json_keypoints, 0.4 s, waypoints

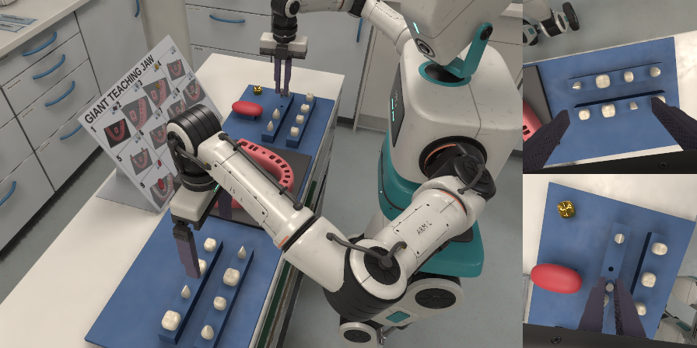R 435 -267 113, 0 0 -100, -100 3 0, 14. L 473 365 182, 0 0 -100, 16 99 0, 128. Base. Camera 298 786 799, 13 -70 -70, -98 -19 0
{"right": {"points": [434.8, -267.1, 232.8, 451.5, -267.5, 112.8, 417.9, -266.7, 112.9]}, "left": {"points": [473.2, 365.0, 302.1, 485.2, 437.8, 182.0, 461.2, 291.8, 182.2]}, "base": [0.0, 0.0, 0.000]}

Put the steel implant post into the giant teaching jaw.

{"right": {"points": [435.0, -215.4, 242.8, 447.2, -209.7, 122.8, 422.9, -222.6, 122.9]}, "left": {"points": [474.1, 366.1, 302.4, 486.5, 437.6, 181.5, 462.7, 291.5, 183.3]}, "base": [0.1, 0.1, 0.000]}
